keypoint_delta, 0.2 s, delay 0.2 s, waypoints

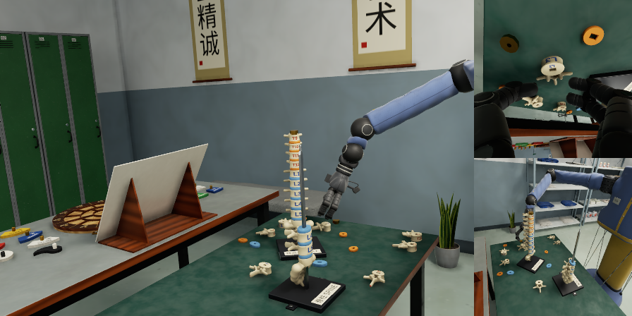R 290 536 1598, -47 88 -3, -14 -11 -98, 49, tips 0 -37 159, 15 35 161, -15 35 160. Base. Camera 596, -1 18 98, 100 7 0

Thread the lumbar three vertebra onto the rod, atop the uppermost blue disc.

R500528500500499495501500503t500500500i500501500m500500500 B500500500
